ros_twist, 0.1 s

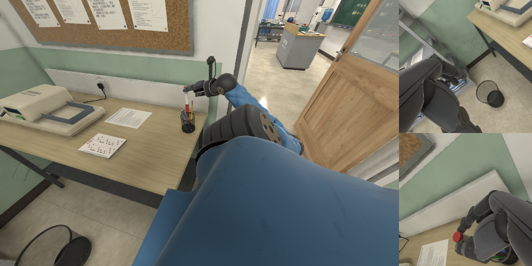R 305 -636 263, 95 3 -32, -9 -93 -36, 4, tips 15 30 124, 24 57 125, 6 44 66, -13 42 58. L 496 -47 327, 0 0 -100, -100 0 0, 96, tips 17 13 122, 29 -106 123, 6 -107 125, -18 -107 121. Camera 90 -82 535, 20 -71 -68, -96 -28 0

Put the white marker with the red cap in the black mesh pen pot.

right_twist: {linear: {x: 0.010, y: 0.004, z: -0.107}, angular: {x: -0.02, y: -0.06, z: -0.05}}
right_gripper: {position: 0.000}
right_thumb: {thumb_x: 0.014, thumb_y: 0.015, thumb_z: -0.003}
right_index: {index_x: 0.000, index_y: 0.000, index_z: 0.000}
right_middle: {middle_x: 0.000, middle_y: 0.000, middle_z: 0.000}
right_ring: {ring_x: 0.000, ring_y: 0.000, ring_z: 0.000}
left_twist: {linear: {x: 0.000, y: 0.000, z: 0.000}, angular: {x: 0.00, y: 0.00, z: 0.00}}
left_gripper: {position: 0.096}
left_thumb: {thumb_x: 0.000, thumb_y: 0.000, thumb_z: 0.000}
left_index: {index_x: 0.000, index_y: 0.000, index_z: 0.000}
left_middle: {middle_x: 0.000, middle_y: 0.000, middle_z: 0.000}
left_ring: {ring_x: 0.000, ring_y: 0.000, ring_z: 0.000}
